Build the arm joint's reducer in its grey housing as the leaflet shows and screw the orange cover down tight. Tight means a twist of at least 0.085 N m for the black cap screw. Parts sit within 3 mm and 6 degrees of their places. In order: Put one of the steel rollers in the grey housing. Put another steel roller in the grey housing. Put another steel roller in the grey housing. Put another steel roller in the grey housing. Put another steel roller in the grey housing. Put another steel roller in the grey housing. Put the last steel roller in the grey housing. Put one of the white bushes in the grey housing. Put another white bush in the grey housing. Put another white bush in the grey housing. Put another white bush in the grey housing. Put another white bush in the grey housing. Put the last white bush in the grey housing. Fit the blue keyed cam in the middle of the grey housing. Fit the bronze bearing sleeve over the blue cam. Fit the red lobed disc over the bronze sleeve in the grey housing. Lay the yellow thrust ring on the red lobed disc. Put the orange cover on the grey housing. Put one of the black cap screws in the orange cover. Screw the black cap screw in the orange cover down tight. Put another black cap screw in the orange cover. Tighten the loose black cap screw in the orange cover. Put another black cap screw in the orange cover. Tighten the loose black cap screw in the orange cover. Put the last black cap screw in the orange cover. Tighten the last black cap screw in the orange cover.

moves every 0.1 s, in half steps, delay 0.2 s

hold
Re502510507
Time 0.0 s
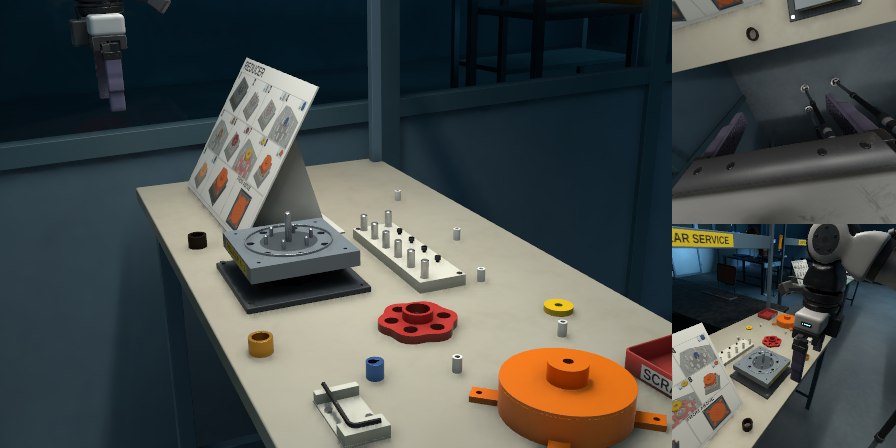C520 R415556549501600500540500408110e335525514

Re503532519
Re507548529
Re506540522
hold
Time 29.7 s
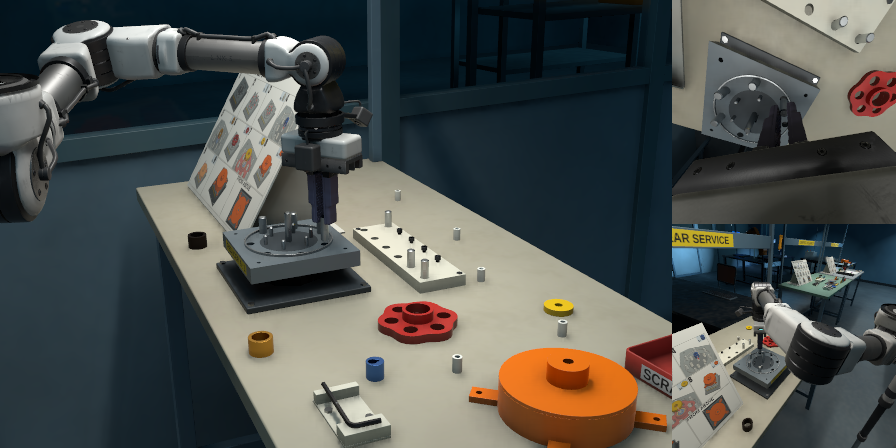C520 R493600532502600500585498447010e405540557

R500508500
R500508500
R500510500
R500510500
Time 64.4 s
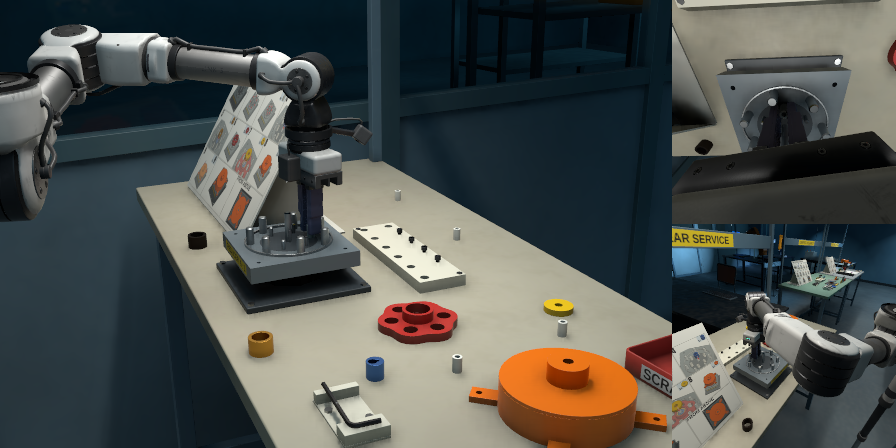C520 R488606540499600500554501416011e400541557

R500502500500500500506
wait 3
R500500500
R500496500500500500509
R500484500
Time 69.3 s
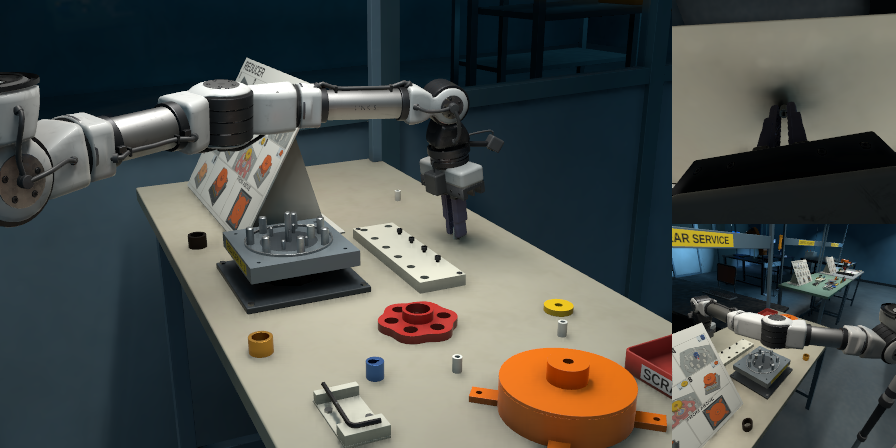C520 R548621577513599508554500416010e456560541

R420464443e401456552
R414466437e399460543
R410466434e404462534
R410466434e412466526
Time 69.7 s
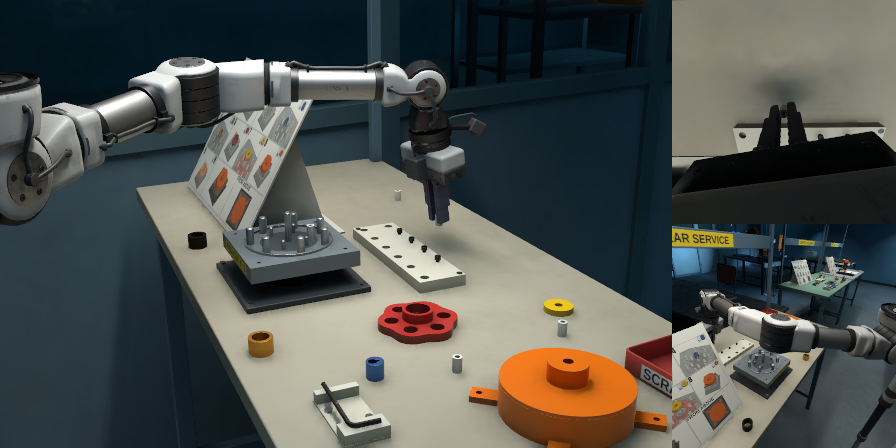C520 R538612569513599509554500416010e441552549

R412464435e414464518
R412464435
R412466437
R412466437e422470504
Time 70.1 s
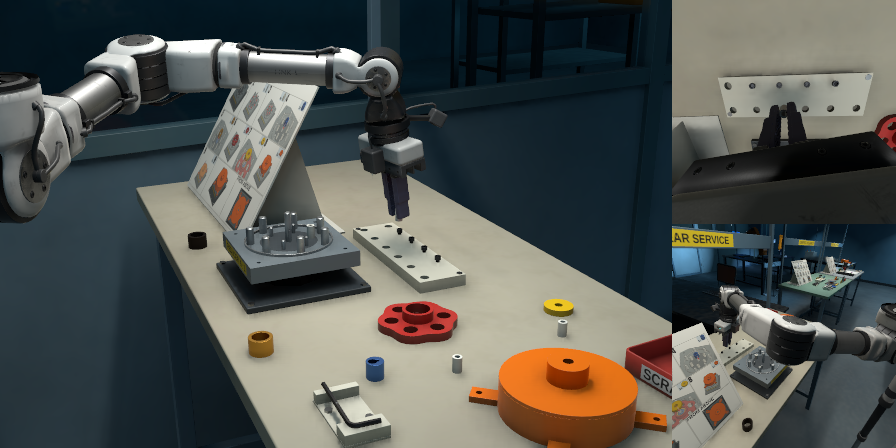C520 R520605556513599509554500416010e422544555

R412464435498500499500e421466499
R414464435e427466495
R421470441
R431480450
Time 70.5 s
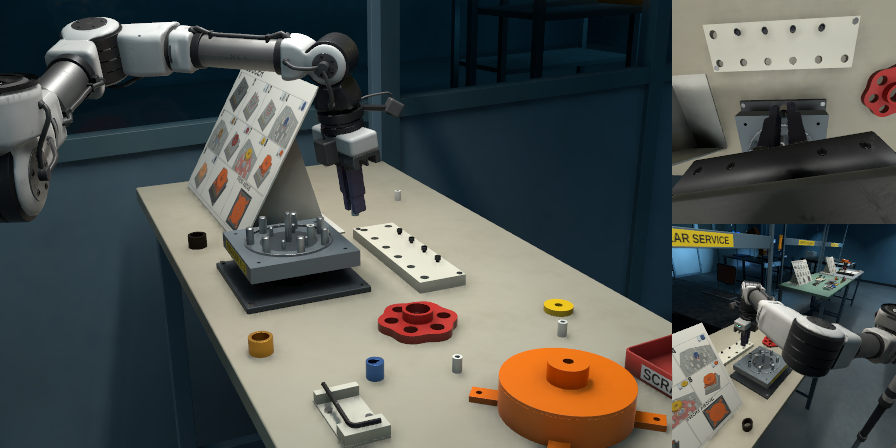C520 R503598543513599509554500416010e406538556

R450496464
R468514475
R483532485
R493542494e497512503
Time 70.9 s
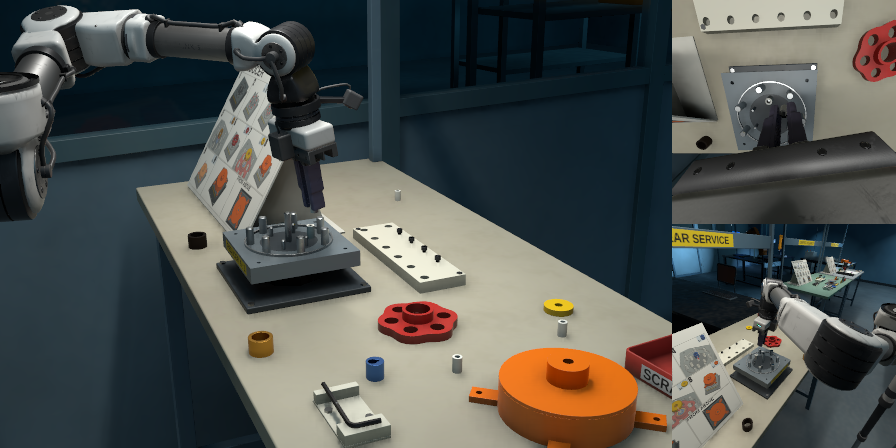C520 R489594533514599509554500416010e395534555

R499530498
R500512500
hold
hold
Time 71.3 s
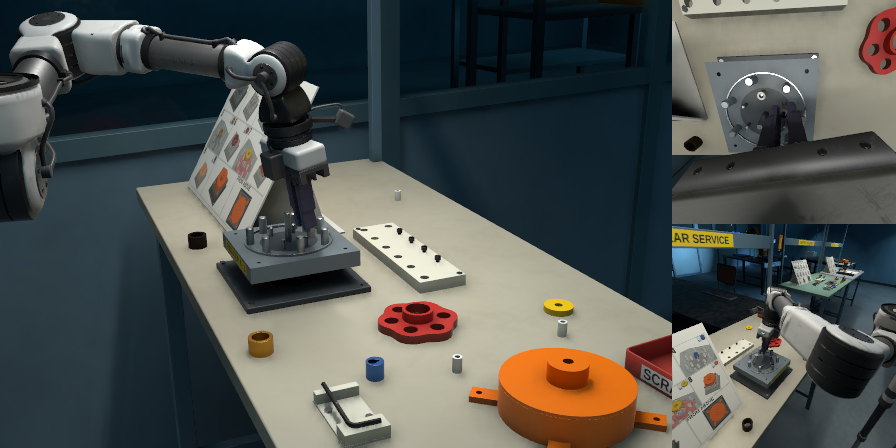C520 R487601531513599508554500416010e394536555

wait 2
R499504502499500502500
R499506504
R499508502
R499506502
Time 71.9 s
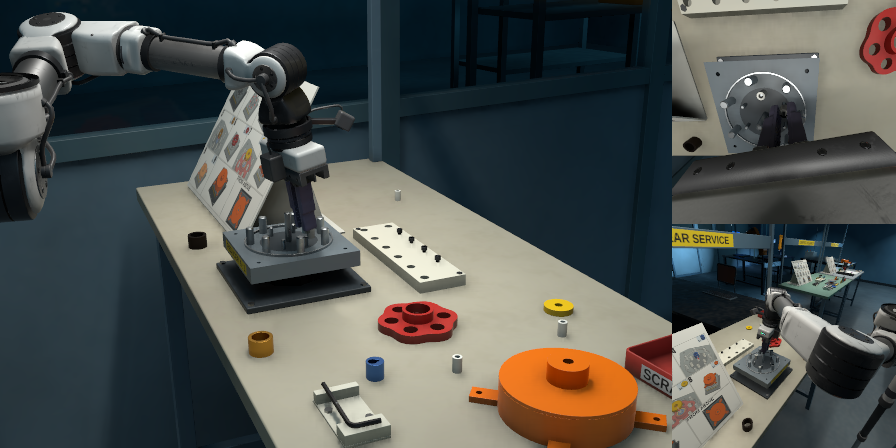C520 R486601531513599508554500416010e394537555

R500508500
R500508500
R500510500
R500512500
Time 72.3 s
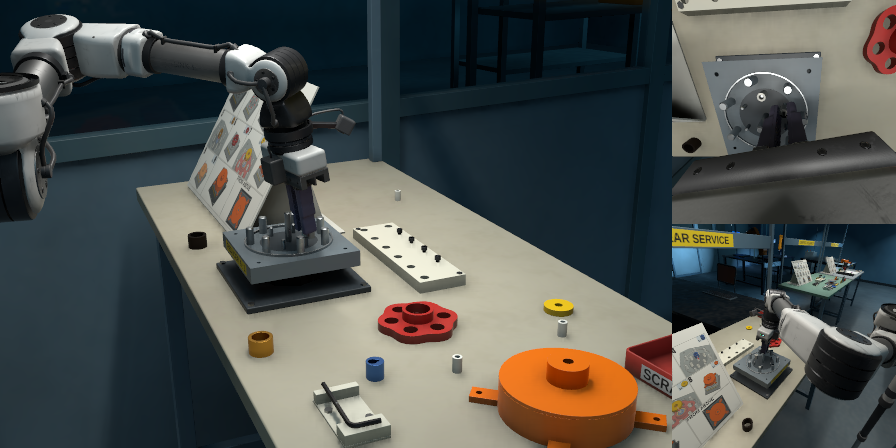C520 R486602531512599508554500416010e394537556

R500512500
R500512500
R500510500
R500508500
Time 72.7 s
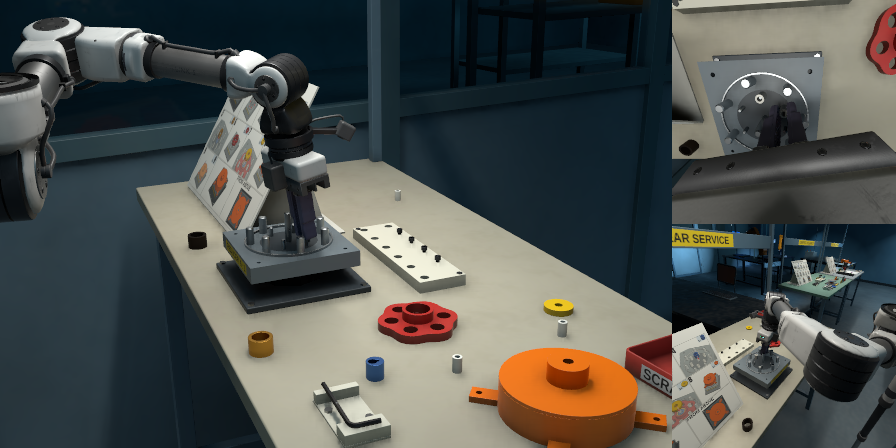C520 R486605531512599508554500416010e394538556

hold
R500502500
hold
hold
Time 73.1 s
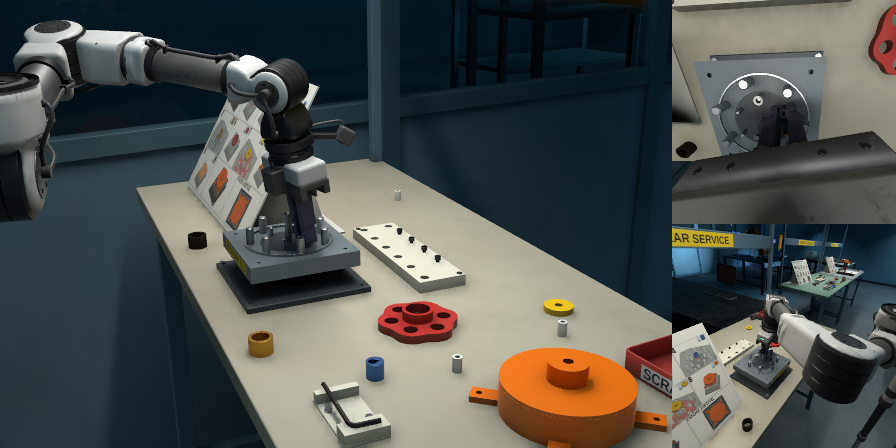C520 R486606531512599508554500416010e394539556

R500502500500500500510
R500502500500500500506
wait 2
R500500500
hold
R500490500500500500509
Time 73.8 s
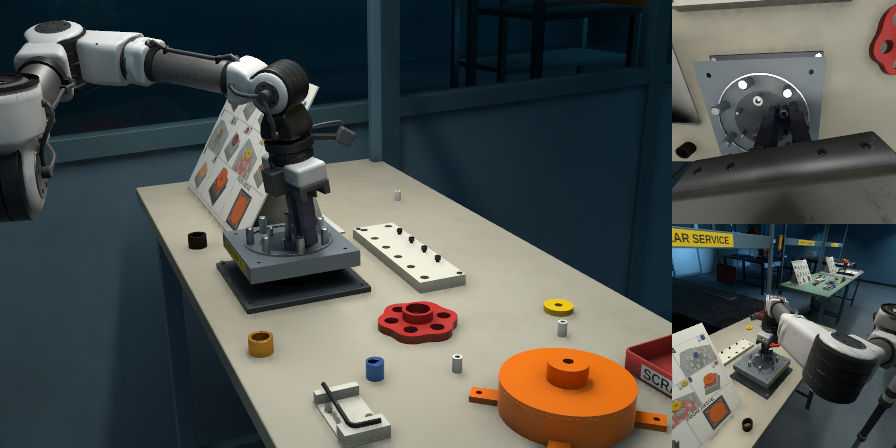C520 R486606531512599508554500416016e394539556

R500478500
R500458500
R502440499e496468491
R505442495
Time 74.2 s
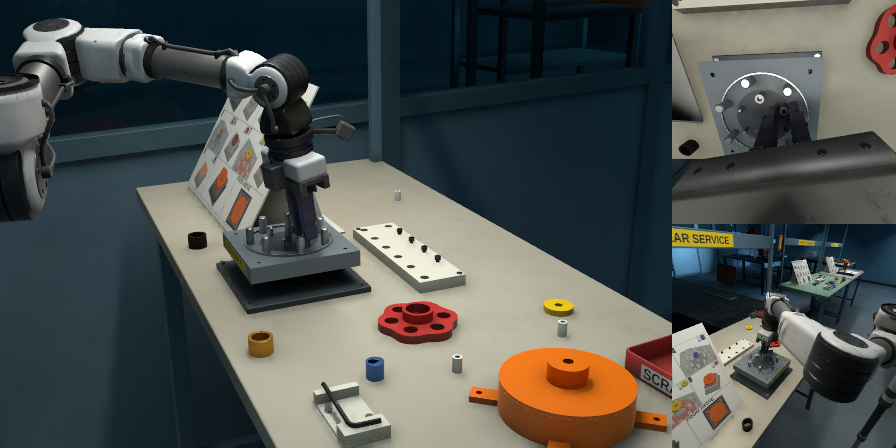C520 R486603531513599508554500416022e394539556

R510458486499500502500
R521484468
R537504448497500503500
R553520427496500505500e590494498
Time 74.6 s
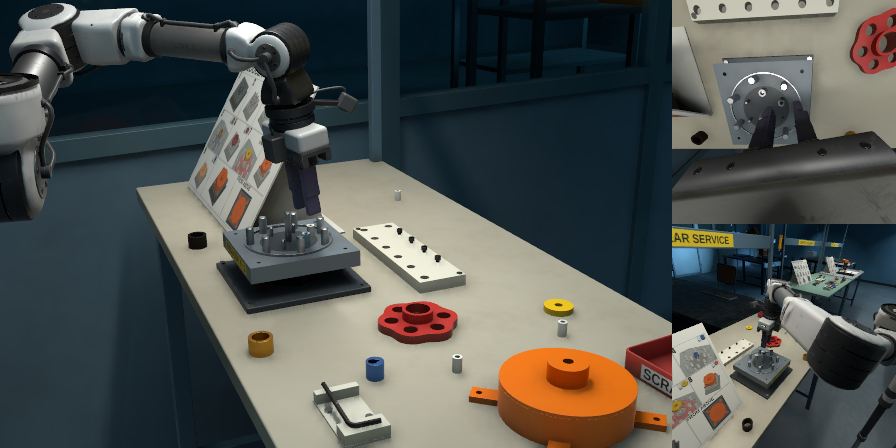C520 R488593529512599508554500416025e395533555

R560526417496500505500e604494491
R562528411496500505500e608498486
R562528411497500503500e609506480
R564528410497500503500e611510474
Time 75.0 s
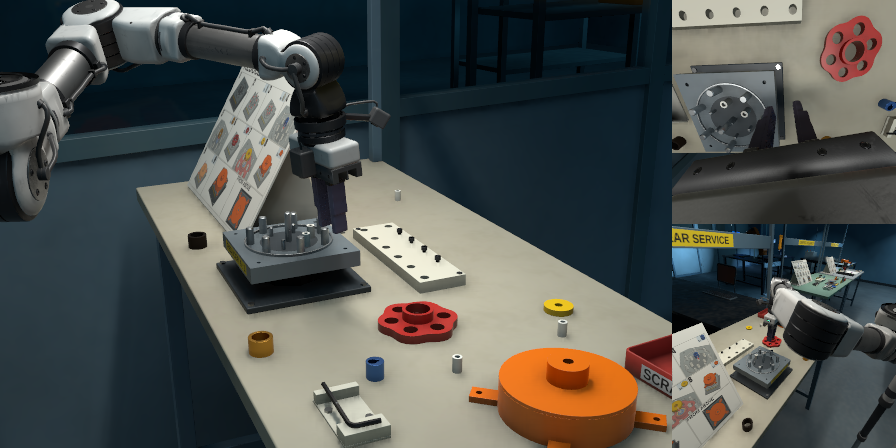C520 R498597515509599506554500416025e411532554

R564528410496500505500e608514467
R564528410496500505500e606516461
R563526412496500505500e601518455
R563526412497500503500e599520448
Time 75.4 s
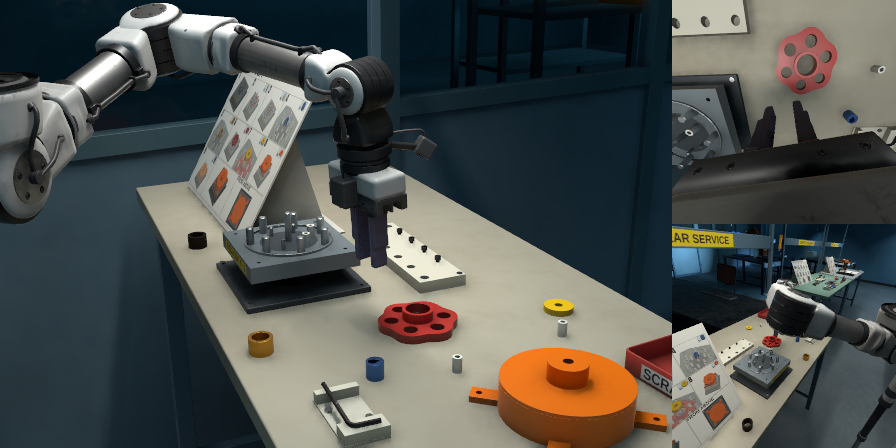C520 R513604494504600503554500416025e439535547

R563528412497500503500e594524445
R562528411497500503500e587524441
R558526416497500503500e579524439
R551524427e562522446
